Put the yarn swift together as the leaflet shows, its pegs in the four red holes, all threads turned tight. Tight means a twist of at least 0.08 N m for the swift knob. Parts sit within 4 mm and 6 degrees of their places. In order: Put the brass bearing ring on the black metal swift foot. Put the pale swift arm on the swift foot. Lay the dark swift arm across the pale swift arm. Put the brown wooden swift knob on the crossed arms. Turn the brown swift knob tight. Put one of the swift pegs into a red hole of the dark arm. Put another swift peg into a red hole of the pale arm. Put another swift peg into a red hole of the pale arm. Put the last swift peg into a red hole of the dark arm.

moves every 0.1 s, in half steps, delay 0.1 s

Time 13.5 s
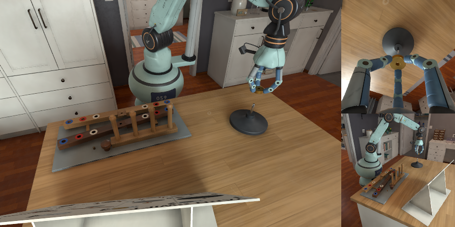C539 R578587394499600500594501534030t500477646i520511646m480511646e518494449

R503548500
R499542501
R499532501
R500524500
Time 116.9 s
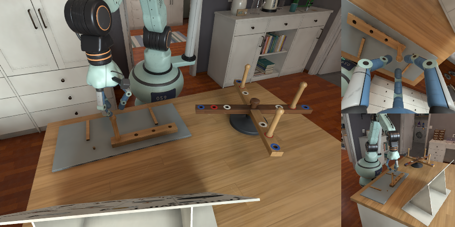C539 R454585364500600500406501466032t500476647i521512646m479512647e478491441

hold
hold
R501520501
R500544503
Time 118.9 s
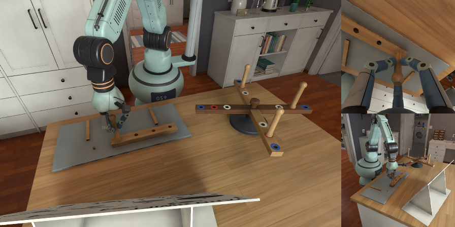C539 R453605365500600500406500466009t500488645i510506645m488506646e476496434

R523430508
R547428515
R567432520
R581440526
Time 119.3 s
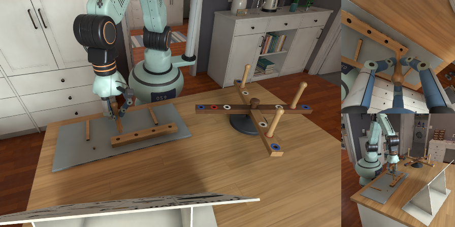C539 R458591367500600499406500466009t500488645i510506645m488506646e480491442

R591446527
R592454528
R597464530
R602476533
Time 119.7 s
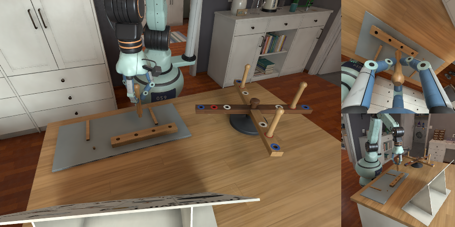C539 R479578373500600499406500466009t500488645i510507645m488506646e488484455

R604488531
R604496531
R606500531
R604500531
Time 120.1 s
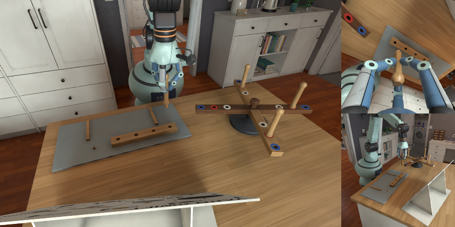C539 R501576381500600499406499466009t500488645i510507645m488506646e491482461

R605500533
R604500531
R604500531
R602500530
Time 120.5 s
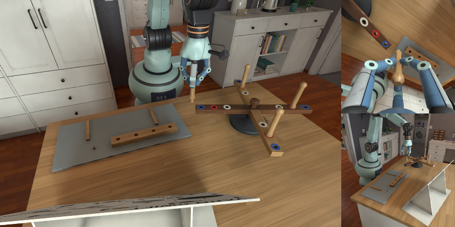C539 R521576387500600499406499466009t500488645i510507645m488506646e493482463

R585502524
R562502519
R533500509i474482478
R511500503
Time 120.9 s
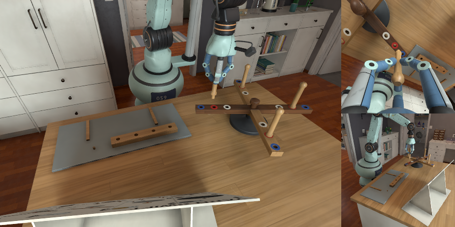C539 R539576393500600499406500466009t500488645i510507645m488506646e497482462

hold
hold
R499516504500500497500
R499534507497500494500
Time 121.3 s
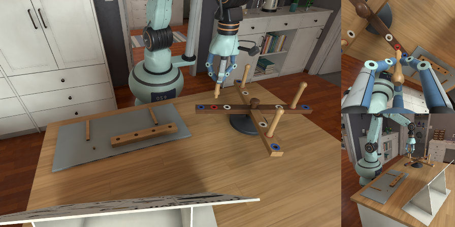C539 R541576393500600500406500466009t500488645i510506645m489506646e497483462

R497540509496500493500
R496540507493500493500
R496532504
R499524501497500497500
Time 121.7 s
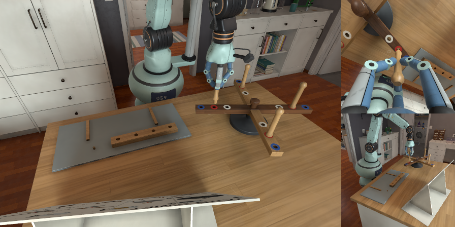C539 R540584394505600497406503466009t500488645i510506645m489506646e497482462

R500516500
R500512500
R497508503
R497506503
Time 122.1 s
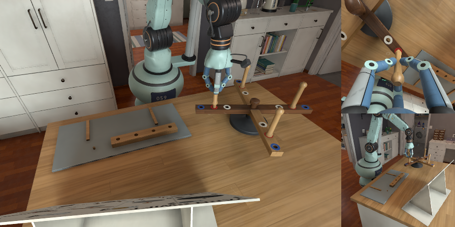C539 R540588395506600495406504466009t500488645i510506645m489506646e497483461

R500506500503500503500
R504508496506500506500
R504506496506500506500
hold
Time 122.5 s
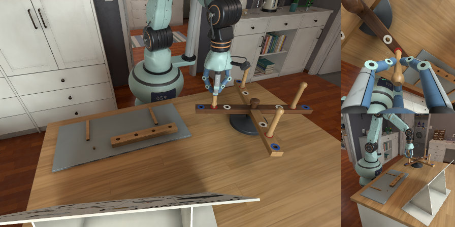C539 R540590395504600497406503466009t500488645i510506645m489506646e498483460

hold
hold
hold
R503506497503500503500
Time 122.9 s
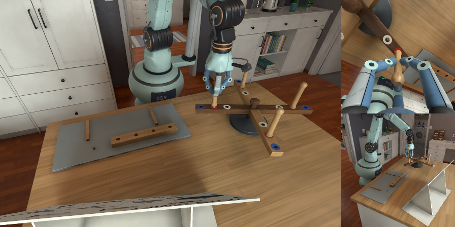C539 R540590395503600499406502466009t500488645i510506645m489506646e499484459

R506512494506500506500t500517490i480486485m523488484
R504514496t500506497i493495496m509496496
R501512499503500503500t500499500i501500500m499500500
Rt500497500i502502500m497502500
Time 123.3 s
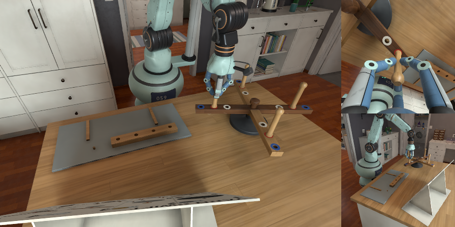C539 R541592394500600501406501467010t500487646i511506645m488506646e501485456

Rt500495500i504502500m496502500
Rt500490500i510505500m491505500
hold
Rt500494501i507504501m494504501
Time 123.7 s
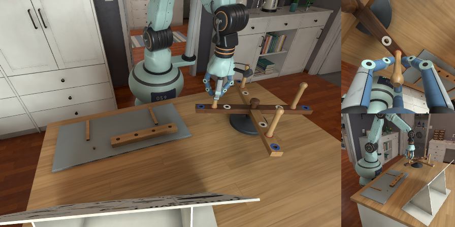C539 R541593394500600502406500467020t500481646i515509646m484509646e501485455

hold
hold
R500486500
R500466500
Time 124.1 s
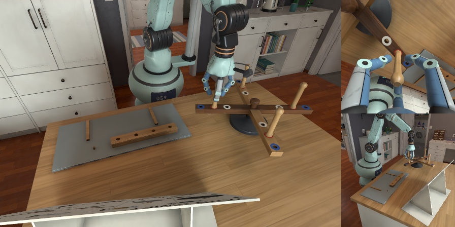C539 R541593394500600502406500467034t500475647i522513646m478513647e501485455

R500442500
R500422500
R496412507
R489412520
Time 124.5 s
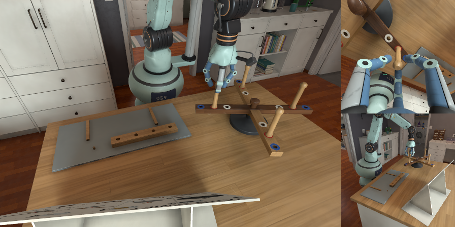C539 R541581394500600502406500467034t500475647i522513646m478513647e499483460

R479420536
R470430549
R470446549
R478460540
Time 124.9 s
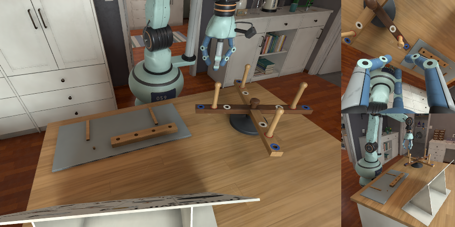C539 R537564401500600501406500467034t500475647i522513646m478513647e492479471

R488476524
R494490509
hold
hold
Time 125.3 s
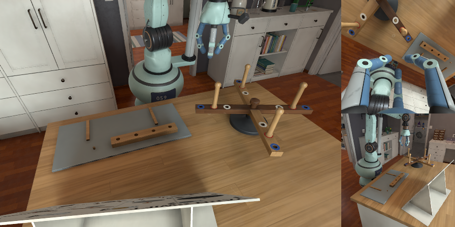C539 R533558407500600502406500467034t500475647i522513646m478513647e488478477

hold
hold
hold
hold
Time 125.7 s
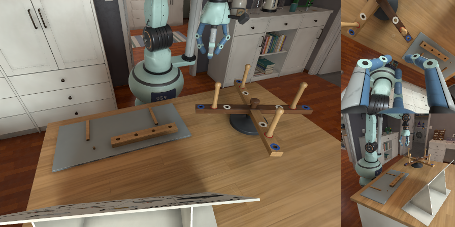C539 R533558407500600502406500467034t500475647i522513646m478513647e488478477

hold
hold
hold
hold
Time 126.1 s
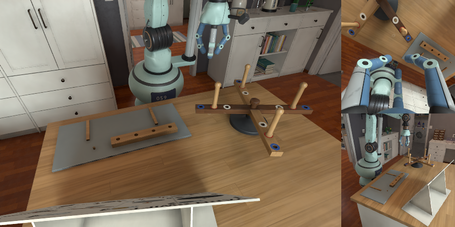C539 R533558407500600502406500467034t500475647i522513646m478513647e488478477

done
